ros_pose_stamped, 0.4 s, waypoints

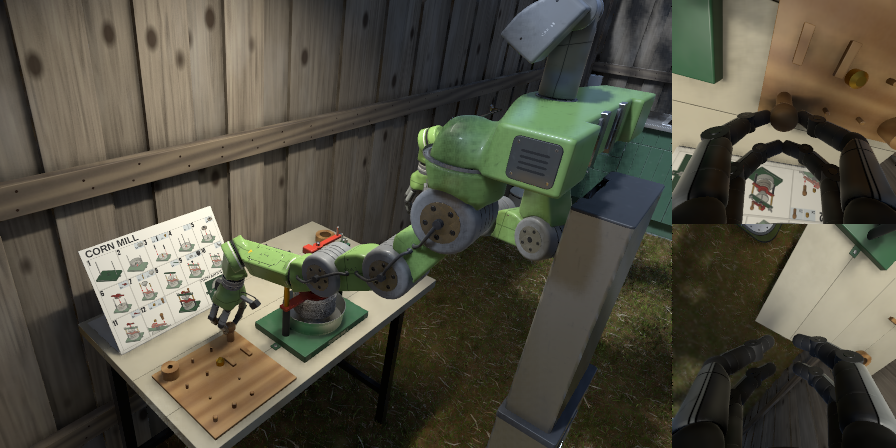R 458 -378 290, 8 -12 -99, 82 57 0, 19, tips 18 -18 146, 18 18 146, -18 18 146, -18 -18 146. L 669 246 56, 20 5 -98, -27 96 0, 25, tips 19 20 146, 18 -21 146, -18 -7 142, -18 5 141. Base. Camera -210 862 932, 56 -69 -46, -75 -66 7
right_pose: {position: {x: 0.4582, y: -0.3776, z: 0.2903}, orientation: {x: 0.463, y: 0.883, z: -0.033, w: 0.062}}
right_gripper: {position: 0.0194}
right_thumb: {thumb_x: 0.0182, thumb_y: -0.0178, thumb_z: 0.1463}
right_index: {index_x: 0.0184, index_y: 0.0176, index_z: 0.1463}
right_middle: {middle_x: -0.0184, middle_y: 0.0178, middle_z: 0.1460}
right_ring: {ring_x: -0.0184, ring_y: -0.0176, ring_z: 0.1465}
left_pose: {position: {x: 0.6690, y: 0.2457, z: 0.0564}, orientation: {x: -0.136, y: 0.985, z: 0.012, w: 0.104}}
left_gripper: {position: 0.0250}
left_thumb: {thumb_x: 0.0190, thumb_y: 0.0202, thumb_z: 0.1461}
left_index: {index_x: 0.0184, index_y: -0.0208, index_z: 0.1460}
left_middle: {middle_x: -0.0184, middle_y: -0.0068, middle_z: 0.1417}
left_ring: {ring_x: -0.0184, ring_y: 0.0047, ring_z: 0.1412}
base: {forward: 0.0000, left: 0.0000, turn_left: 0.000}

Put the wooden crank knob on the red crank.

right_pose: {position: {x: 0.4582, y: -0.3777, z: 0.2902}, orientation: {x: 0.463, y: 0.883, z: -0.033, w: 0.061}}
right_gripper: {position: 0.0198}
right_thumb: {thumb_x: 0.0182, thumb_y: -0.0179, thumb_z: 0.1463}
right_index: {index_x: 0.0184, index_y: 0.0179, index_z: 0.1463}
right_middle: {middle_x: -0.0184, middle_y: 0.0180, middle_z: 0.1461}
right_ring: {ring_x: -0.0184, ring_y: -0.0180, ring_z: 0.1464}
left_pose: {position: {x: 0.6690, y: 0.2455, z: 0.0643}, orientation: {x: -0.136, y: 0.985, z: 0.012, w: 0.104}}
left_gripper: {position: 0.0103}
left_thumb: {thumb_x: 0.0189, thumb_y: 0.0023, thumb_z: 0.1393}
left_index: {index_x: 0.0184, index_y: 0.0053, index_z: 0.1359}
left_middle: {middle_x: -0.0184, middle_y: 0.0020, middle_z: 0.1379}
left_ring: {ring_x: -0.0184, ring_y: -0.0038, ring_z: 0.1373}
base: {forward: -0.0001, left: 0.0000, turn_left: 0.000}
